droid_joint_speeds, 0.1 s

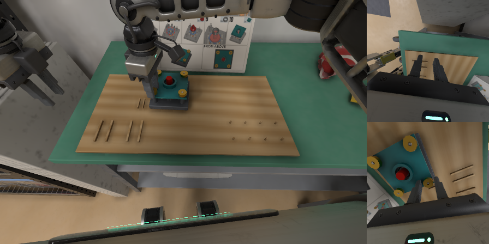R joints 99 4 -102 79 -78 81 2, 444 46 80, 0 0 -100, -95 32 0, 31. L joints 104 64 -97 113 98 -93 125, 398 276 127, 0 0 -100, 97 -25 0, 28. Torso joints 380. Base. Head -6 56. Camera 111 -8 391, 56 -6 -83, -11 -99 0

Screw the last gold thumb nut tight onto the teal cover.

[-0.07, -0.03, 0.10, -0.01, -0.13, 0.15, -2.03, 0.72, 0.00, 0.00, 0.00, 0.00, 0.00, 0.00, 0.00, 0.75, 0.000, 0.000, 0.000, 0.00, 0.00, 0.00]
